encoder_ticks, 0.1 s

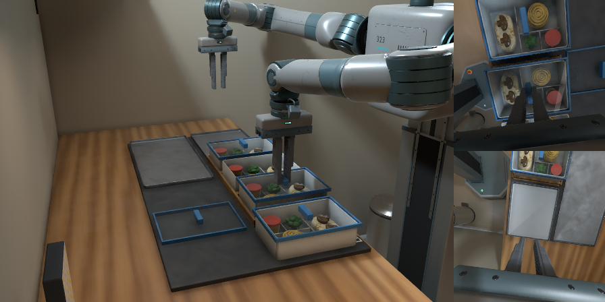R joints 123 84 -111 118 -82 98 -47, 438 -506 1051, 0 0 -100, 99 -16 0, 22. L joints 92 25 -99 112 -91 82 -12, 526 56 932, 0 0 -100, 99 -16 0, 13. Torso joints 713. Base. Camera 1097 928 1399, -40 -84 -35, -90 44 -2
3445,3004,780,3392,1113,3167,1515,22,3099,2329,924,3320,1013,2980,1910,13,713,0,0,2048

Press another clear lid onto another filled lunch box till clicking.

3445,3004,779,3392,1113,3166,1515,22,3100,2329,925,3320,1015,2980,1909,10,714,0,0,2048
